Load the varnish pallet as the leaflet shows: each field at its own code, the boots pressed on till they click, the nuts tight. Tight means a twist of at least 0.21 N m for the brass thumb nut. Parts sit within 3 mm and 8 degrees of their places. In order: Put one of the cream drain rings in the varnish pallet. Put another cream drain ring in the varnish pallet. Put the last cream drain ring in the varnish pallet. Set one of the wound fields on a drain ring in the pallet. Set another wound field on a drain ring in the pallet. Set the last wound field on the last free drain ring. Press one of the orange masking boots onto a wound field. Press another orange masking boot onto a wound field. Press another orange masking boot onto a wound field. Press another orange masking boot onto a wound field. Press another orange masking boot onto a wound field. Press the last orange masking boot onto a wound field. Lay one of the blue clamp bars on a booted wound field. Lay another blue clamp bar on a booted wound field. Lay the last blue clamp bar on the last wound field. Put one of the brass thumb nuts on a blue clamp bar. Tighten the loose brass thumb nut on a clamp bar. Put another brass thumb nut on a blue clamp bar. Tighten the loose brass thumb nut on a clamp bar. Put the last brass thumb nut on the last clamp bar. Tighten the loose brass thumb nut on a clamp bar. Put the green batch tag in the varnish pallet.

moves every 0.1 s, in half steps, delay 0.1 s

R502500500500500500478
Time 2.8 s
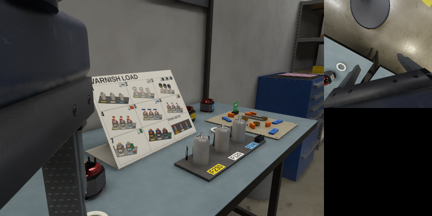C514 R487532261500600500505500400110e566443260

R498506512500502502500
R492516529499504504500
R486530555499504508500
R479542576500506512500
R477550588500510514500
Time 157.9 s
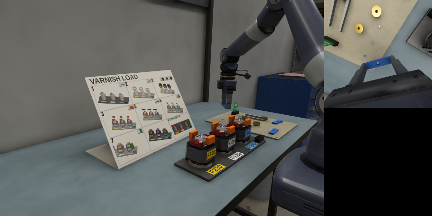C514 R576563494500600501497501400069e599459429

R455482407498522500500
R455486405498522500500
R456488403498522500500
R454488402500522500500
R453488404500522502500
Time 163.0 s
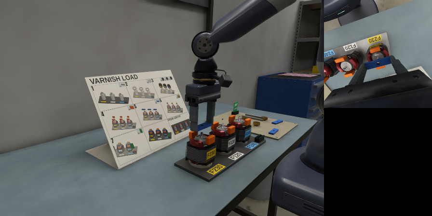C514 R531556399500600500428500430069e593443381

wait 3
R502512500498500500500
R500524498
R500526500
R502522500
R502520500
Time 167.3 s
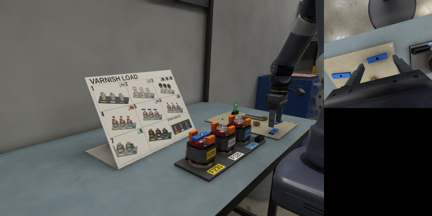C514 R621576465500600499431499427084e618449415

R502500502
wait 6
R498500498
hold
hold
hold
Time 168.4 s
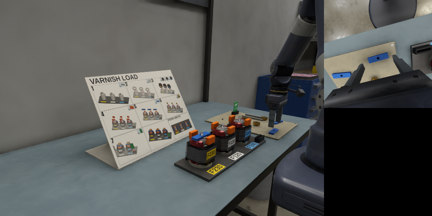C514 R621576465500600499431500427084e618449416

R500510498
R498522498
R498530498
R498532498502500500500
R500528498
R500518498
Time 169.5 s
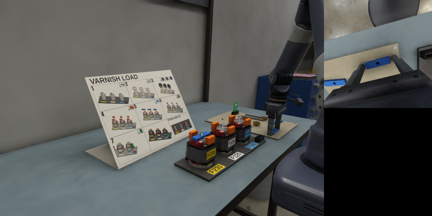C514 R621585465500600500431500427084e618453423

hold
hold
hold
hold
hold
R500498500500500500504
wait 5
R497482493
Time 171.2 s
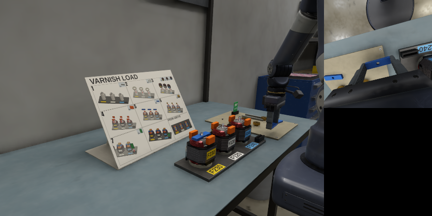C514 R613575456500600501431501427069e615447411

R438466426
R438468426
R436470426498502500500
R434470426
R431470431500502502500
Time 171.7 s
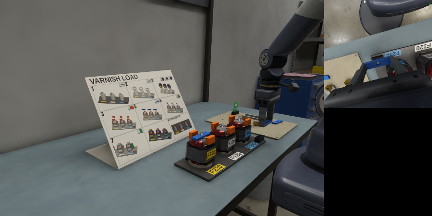C514 R595566436501600501430501428069e612441388

R427468435
R422468440498502502500
R418470450
R412470467
R406472482
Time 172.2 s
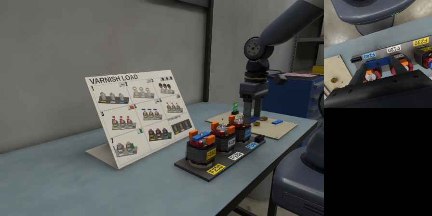C514 R574557420501600501429501429069e616440375

R404482496498502502500
R410492507
R438504509
R469514506
R488512502
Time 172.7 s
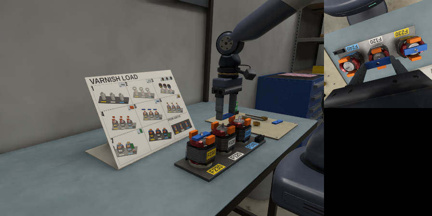C514 R553555419501600500429500430069e606441382

R496506501
hold
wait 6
R502500502
hold
hold
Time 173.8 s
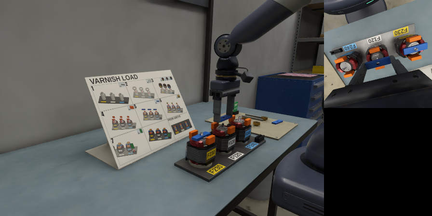C514 R552556420500600500429500430069e604441384

hold
R502510500500502500500
R504522503
R502526502
R502522500
R502520500
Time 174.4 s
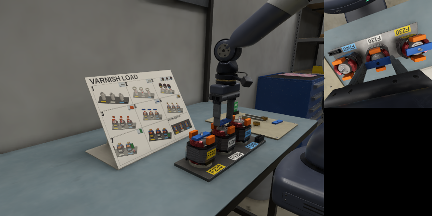C514 R553560420500600500428500431069e601442386

R502518500
R502510500
hold
hold
R502500500500500500511
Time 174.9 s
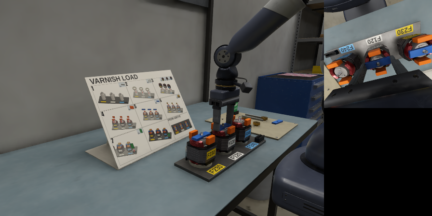C514 R553564420500600500428500431069e599442387

hold
hold
hold
R500486500
R502464500
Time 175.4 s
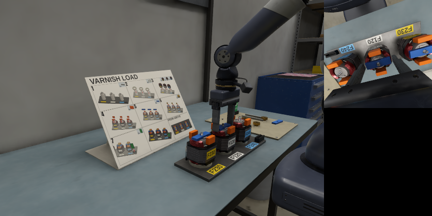C514 R553564420500600500428500431080e599442387

R524452503500502500500
R561452511
R592468518500504500504
R606494522
R605512531500504498500
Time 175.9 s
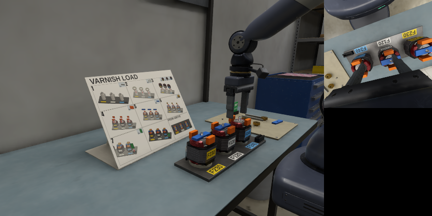C514 R564554422500600500427500432080e612440379

R601520543500504498500
R595524554500504498500
R589524566502504498500
R584524573502504498500
R579524580500504498500
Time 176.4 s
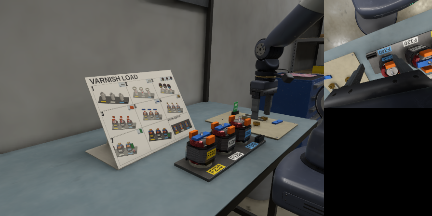C514 R593559436499600500424500435084e614440380

R575524584500504498500
R572524587
R572524589502504498500
R570524589
R568524587500504498500
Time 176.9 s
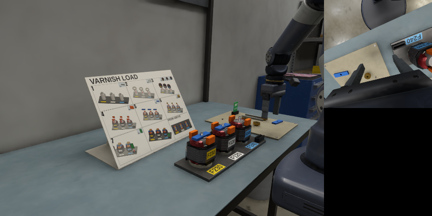C514 R613565459500600500422499438084e614443401

R570524589500504498500
R570524589
R568524589502504498500
R566524584
R566524584502504500500
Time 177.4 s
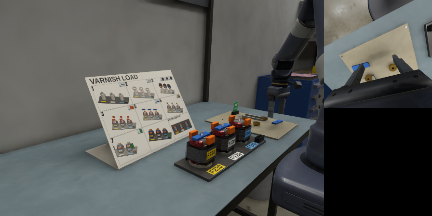C514 R631572483500600500420500441084e622453422

R556520571
R537514548500502498500
R519506525
R508502511
R504500503
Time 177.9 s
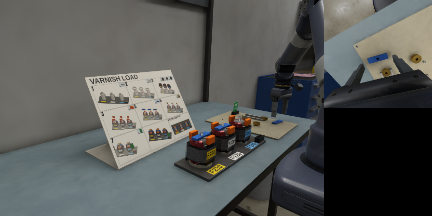C514 R642575497500600500419500442084e628462434

R502500500
R500500500
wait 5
R498498498
hold
hold
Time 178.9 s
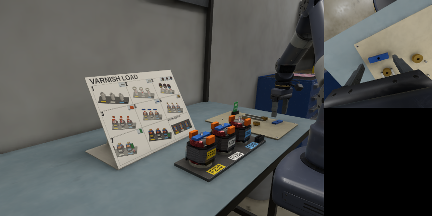C514 R642576498501600500419500442084e628462434

hold
R498512498
R498524500
R498532500502500502500
R498534500502498502500
R498528500
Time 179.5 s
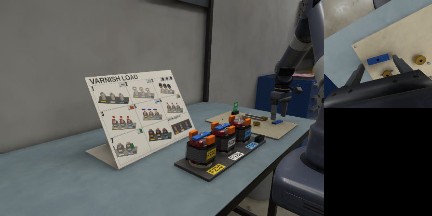C514 R642580498500600500419500442084e629464436

R498518500
hold
R500502498
R500500498500500500478
hold
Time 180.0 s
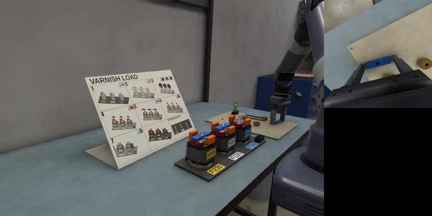C514 R642585498500600500419500441084e629467438

hold
hold
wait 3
R498498498500500500504
hold
R500498500
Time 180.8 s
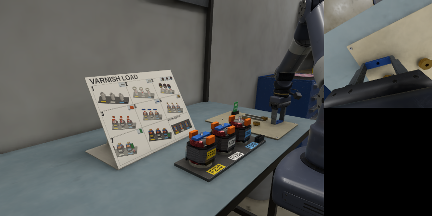C514 R642585498499600500419500441069e629467439

hold
hold
hold
R495482495
R486464488
R464454468500498500500
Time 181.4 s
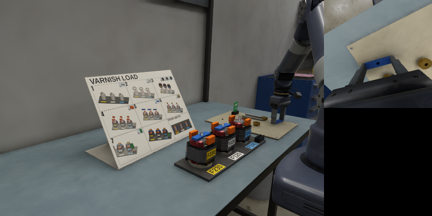C514 R641583497499600500419500441069e629466438

R443452449500496500500
R430458439500496500500
R428464439500496500500
R424466436498496500500
R424468436498496500500
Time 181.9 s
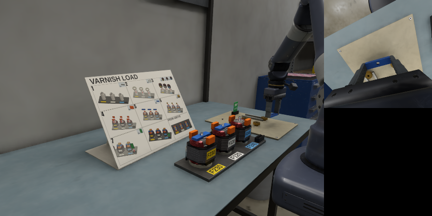C514 R628573486500600501421500439069e620454424

R424470436500496500500
R426472437500496502500
R426472437498494502500
R424470436
R424470436500496500500
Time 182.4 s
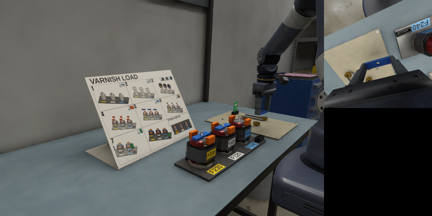C514 R606564468500600501424501436069e612446408

R426472437500496502500
R426474439498496502500
R424474438498496500500
R426480441500494500500
R432488442
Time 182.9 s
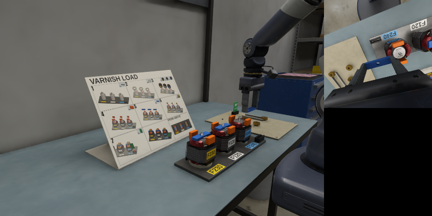C514 R585556451501600501426501433069e609442392

R451498459498498502500
R475508480498498502500
R489510492
R496504497
R498500498
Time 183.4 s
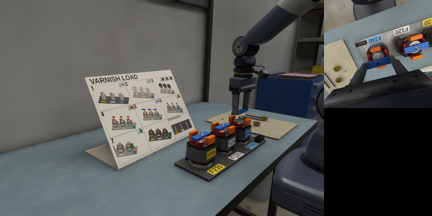C514 R574556441501600500428501431069e608441388

hold
hold
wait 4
R502500502
hold
hold
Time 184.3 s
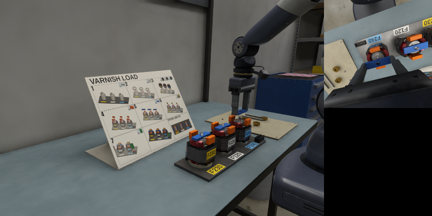C514 R574557441501600500428500431069e607441388

hold
R502510498
R502522498500498500500
R502524498
R502522500
R502520500
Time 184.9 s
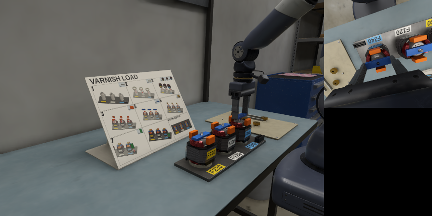C514 R574561441501600500429500430069e606442391

R502518500
R502510500
hold
hold
hold
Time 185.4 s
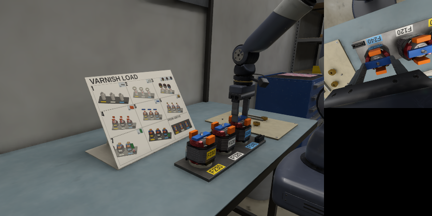C514 R574563441500600500429500430069e605442393

R500498500
R500486502
R500474500
R502470500
R502474500
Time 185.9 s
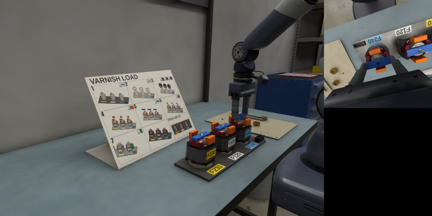C514 R574560441501600500428500430069e606442391

R500482500
R500490500
hold
R500498500
R500498500
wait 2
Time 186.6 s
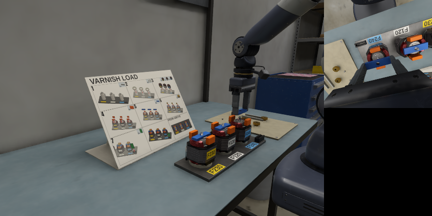C514 R574556441501600500428500430069e608441388

hold
R502502500496500497500
R502508498494502497500
R500516498494502497500
R500520498496500497500
R500522500
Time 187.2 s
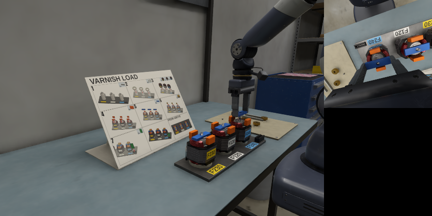C514 R574559441503600496428499431069e606442391

R502520500
R502518500
R500514500
R500508500
R500502500
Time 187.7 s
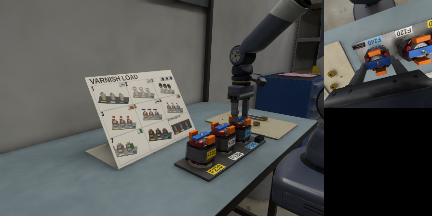C514 R574564441503600496428499431069e603443395

hold
hold
R500500500500500500511
hold
hold
hold
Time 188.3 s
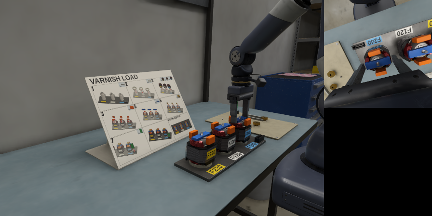C514 R574564441503600496428500431080e603443395

R502488500
R504468503500496500500
R514458514500488500500
R531462535500474500500
R545478555502466502463
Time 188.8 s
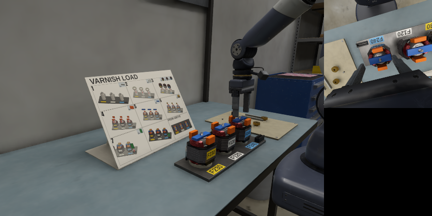C514 R576557443503600497433500426080e606442392

R553496564502464502500
R556512571502464500500
R560520575502462500500
R564526576502462502500
R564530576502464502500
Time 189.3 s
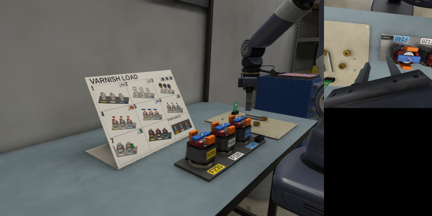C514 R591558462502600498463499407044e608444400

R564532576502464500500
R560534573502464500500
R557542569502464502500
R551548564502464502500
R539546550502470500500
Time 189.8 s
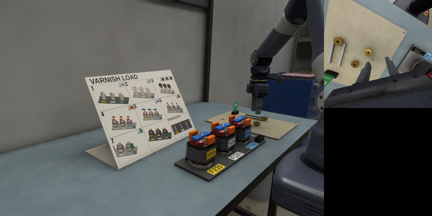C514 R607568482500600499497499400043e612451419

R522538528502482500500
R509524509502490500500
R502512502
R500506500
R500502498500498500500
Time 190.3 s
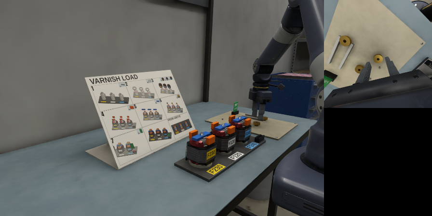C514 R612576487500600500510500400043e614457428

R500500498
hold
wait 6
R498516498500502498500
R498532498
R500534498
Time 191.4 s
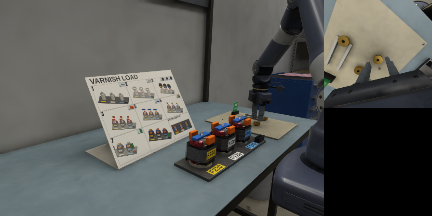C514 R612579487500600500510500400043e614457429

R500526498
hold
R500502500
hold
R500500500500500500477
hold
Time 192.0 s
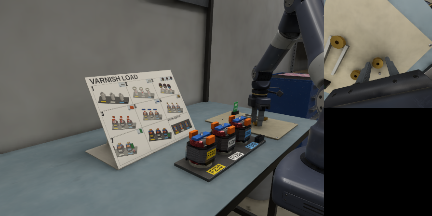C514 R612583487500600500510500400043e613460433

hold
R500498498
hold
hold
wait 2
R500476498500496500500
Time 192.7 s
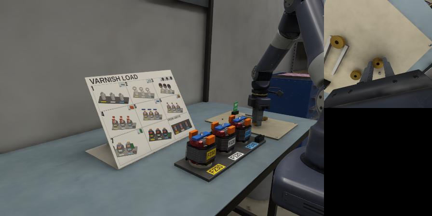C514 R612583487500600500510500400029e613460433

R497450495500490500500
R488426484500478500500
R478416472500468500500
R467424461500462500500
R459442452500462500500
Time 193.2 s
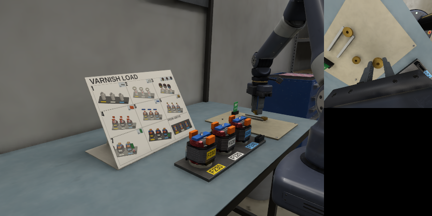C514 R608567483501600500529500404029e613453422

R450458444500462500500
R444468439500462500500
R443476435498462500500
R441482433498462502500
R439486433500462502500
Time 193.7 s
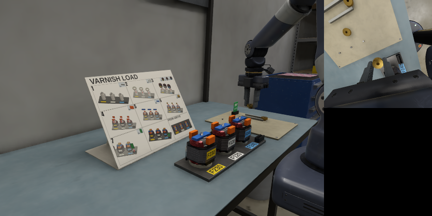C514 R593557467501600500561500421029e609445405

R439488433500462502500
R439486431498462500500
R439486431498462500500
R437486430500462502500
R439486433500464502500
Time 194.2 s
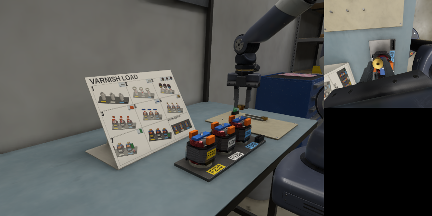C514 R576554448501600501586499449029e607442392

R437486432498462502500
R437486432498462502500
R439488433500462500500
R439486433500462500500
R439486433498462502500
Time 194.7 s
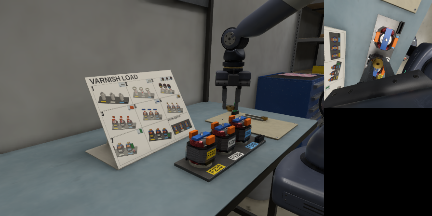C514 R559550429501600501598499483029e608440383

R437486432498462502500
R437488432498462500500
R437490434498462500500
R441494437498464502500
R442500437498462502500
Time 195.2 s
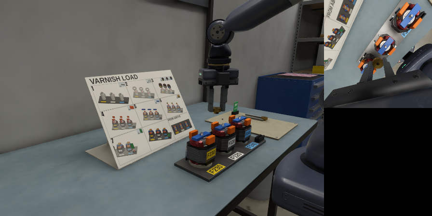C514 R543547411501600501598499519029e606440380

R448514444500462502500
R456524455500466502500
R472528472498476500500
R488526488498486500500
R496518497500492502500
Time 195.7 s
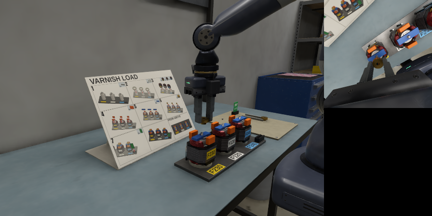C514 R531552399501600501589499546029e597442380

R500508498
hold
R500500500
R500500502
hold
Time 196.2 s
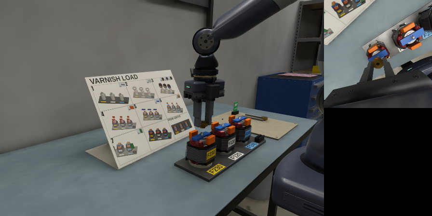C514 R531554398500600501587500549029e595442381

hold
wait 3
R504500503
hold
hold
R502498500
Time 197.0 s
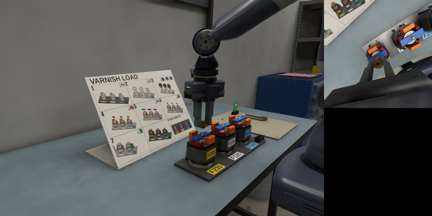C514 R531554399500600501587500549029e595442381

hold
R502500500
R500510502
R499522504
R499522504
R500516502
hold
